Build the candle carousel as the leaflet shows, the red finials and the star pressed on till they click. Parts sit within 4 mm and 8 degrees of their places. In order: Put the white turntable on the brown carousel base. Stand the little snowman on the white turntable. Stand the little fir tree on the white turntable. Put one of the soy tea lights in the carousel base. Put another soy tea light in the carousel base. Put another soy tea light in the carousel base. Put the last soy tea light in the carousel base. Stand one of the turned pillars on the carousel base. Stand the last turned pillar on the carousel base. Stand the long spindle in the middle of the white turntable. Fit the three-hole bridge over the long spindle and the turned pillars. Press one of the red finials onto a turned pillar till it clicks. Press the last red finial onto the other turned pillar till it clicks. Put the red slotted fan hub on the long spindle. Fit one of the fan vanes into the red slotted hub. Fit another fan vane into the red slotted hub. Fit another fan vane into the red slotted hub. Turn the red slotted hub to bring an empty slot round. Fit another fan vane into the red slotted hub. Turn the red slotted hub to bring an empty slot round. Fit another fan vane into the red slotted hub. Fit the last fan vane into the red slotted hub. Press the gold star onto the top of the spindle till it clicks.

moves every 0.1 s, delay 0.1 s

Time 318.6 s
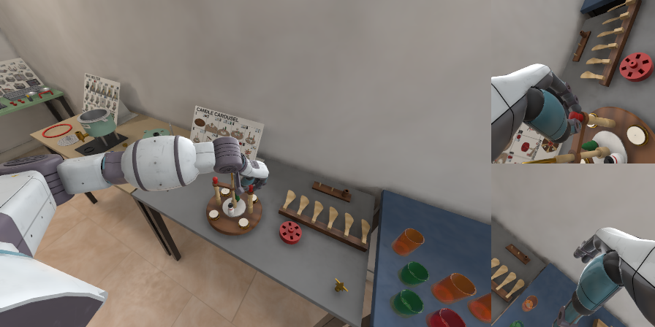C543 R636556325500600500531500595119t521486652i530630654m506630655e653495187 L502645380482596523411494455008t521456652i534426654m508429654e377585332 E518542

Lt500501500i500499500m500499500
hold
Li500499500m500499500
Lt500500499m500499500
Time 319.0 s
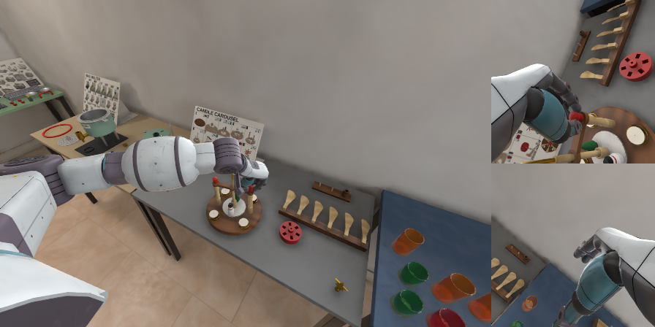C543 R636556325500600500531500595119t521486652i530630654m506630655e653495187 L502645380481596523411494455012t521458652i534424654m508427654e377585332 E518542

Lt500502500i499498500m500497500
Lt500503500i499497500m500495500
Lt500503500i499496499
Lt500502500i500498500m500498500
Li501500500m500499500
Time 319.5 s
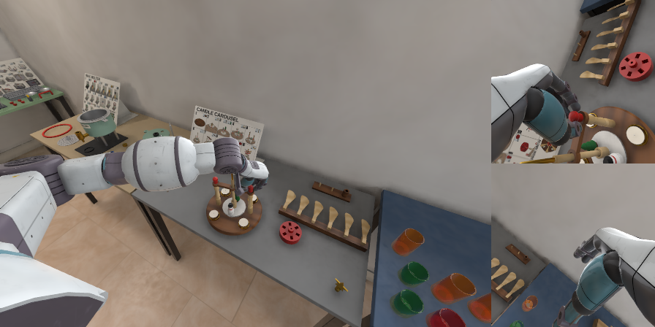C543 R636556325500600500531500595119t521486652i530630654m506630655e653495187 L502646380481596523411494455018t521460652i534421654m508423654e377585332 E518542

Lt500501501i500501501
Lt500502501i500502500m501499501
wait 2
L500492500t500502500i500498500m500498500
L501483499t500503500m500497500
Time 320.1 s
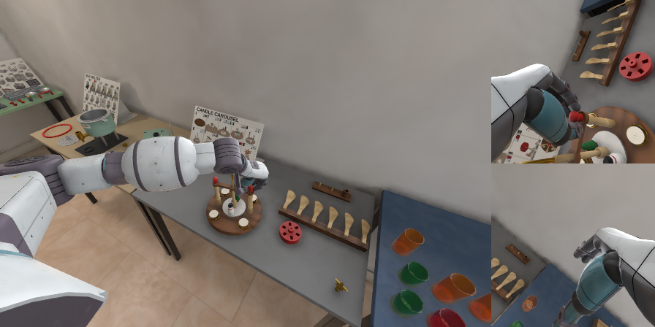C543 R636556325500600500531500595119t521486652i530630654m506630655e653495187 L502645380481596523411493455021t521463653i534421654m509421655e377585332 E518542

L504474498500501499500
L509474495499502499500i500499500
L520481489497503497500t501503500i500497500m500497500e510494509
L531494483496505496500i500497500
